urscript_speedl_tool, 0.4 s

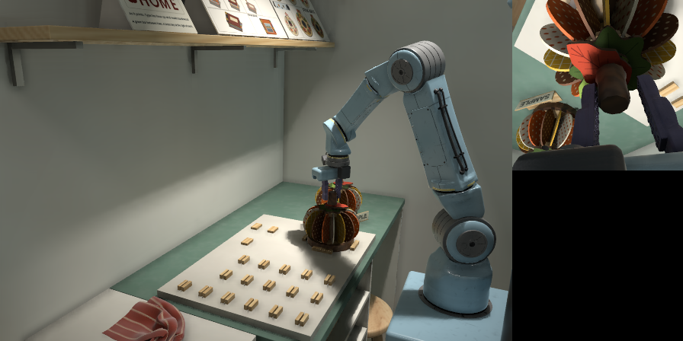R 238 410 1253, 0 100 0, -90 0 -43, 34. Base. Camera 581, 0 26 97, 100 0 0

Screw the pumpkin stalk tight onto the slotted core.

speedl(in_tool([-0.015, -0.002, -0.001, 0.00, 0.02, -0.90]), a=5)
rq_move(134)
set_base([0.000, 0.000, 0.000])
